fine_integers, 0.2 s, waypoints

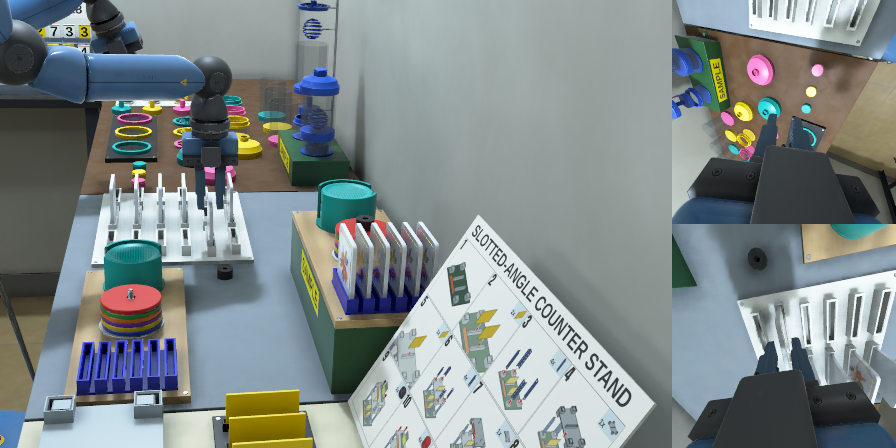R 541 -63 88, 0 0 -100, -100 -1 0, 22. L 407 332 211, 37 14 -92, -93 5 -36, 22. Base. Camera 463 -1539 630, 19 91 -37, 98 -19 5
54133,-6256,8777,22255,-22133,-8,2247,40716,33232,21110,-19305,19784,-2263,2152,0,0,0

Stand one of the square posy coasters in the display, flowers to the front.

54151,-6268,8760,22276,-22156,18,47,40687,33225,21139,-19303,19782,-2263,2152,5,3,3
